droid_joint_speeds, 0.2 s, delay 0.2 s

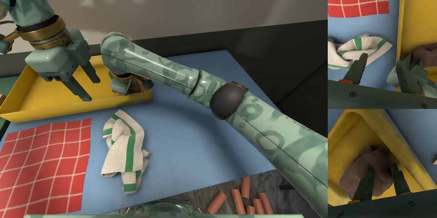R joints 84 -10 -68 75 82 -114 35, 561 141 834, 33 16 -93, -92 26 -28, 32. L joints 104 49 -65 121 152 -134 31, 445 192 961, -1 -9 -100, 100 -5 0, 55. Torso joints 183. Base. Camera 211 0 1203, 57 0 -82, 0 -100 0

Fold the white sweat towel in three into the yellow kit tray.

[0.38, 0.24, 0.15, 0.35, 0.74, -0.50, 0.42, 0.71, -0.14, -0.02, 0.07, 0.00, -0.08, 0.02, -0.15, 0.50, 0.000, 0.000, 0.000, 0.00]
